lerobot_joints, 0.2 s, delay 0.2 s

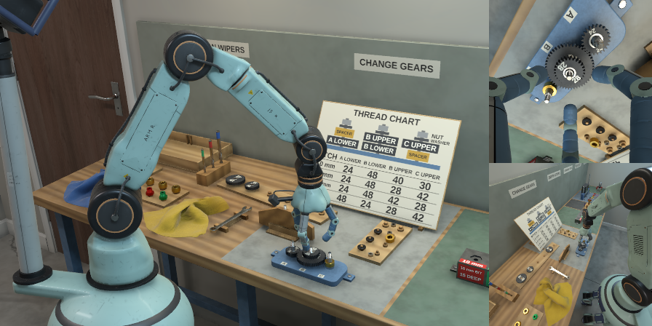R joints 64 23 112 10 42 -61, 190 -405 85, 0 0 -100, 98 -17 0, 56, tips 0 -37 146, 31 18 147, -30 17 146. Torso joints 287. Base. Camera -1067 -644 863, 87 28 -40, 27 -96 -7
{"j1.pos": 63.7, "j2.pos": 23.3, "j3.pos": 112.3, "j4.pos": 9.6, "j5.pos": 41.7, "j6.pos": -60.8, "grip.pos": 39, "thumb_x.pos": 0.0, "thumb_y.pos": -37.4, "thumb_z.pos": 146.4, "index_x.pos": 31.2, "index_y.pos": 17.9, "index_z.pos": 146.6, "middle_x.pos": -30.1, "middle_y.pos": 17.2, "middle_z.pos": 146.1, "t1.pos": 286.8, "forward.pos": 0.0, "left.pos": 0.0, "turn_left.pos": 0.0}

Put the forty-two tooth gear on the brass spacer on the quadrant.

{"j1.pos": 59.9, "j2.pos": 17.5, "j3.pos": 110.9, "j4.pos": 8.2, "j5.pos": 48.7, "j6.pos": -62.9, "grip.pos": 51, "thumb_x.pos": 0.0, "thumb_y.pos": -43.6, "thumb_z.pos": 146.2, "index_x.pos": 38.8, "index_y.pos": 22.0, "index_z.pos": 146.4, "middle_x.pos": -38.6, "middle_y.pos": 22.4, "middle_z.pos": 146.0, "t1.pos": 286.8, "forward.pos": 0.0, "left.pos": -0.1, "turn_left.pos": 0.0}
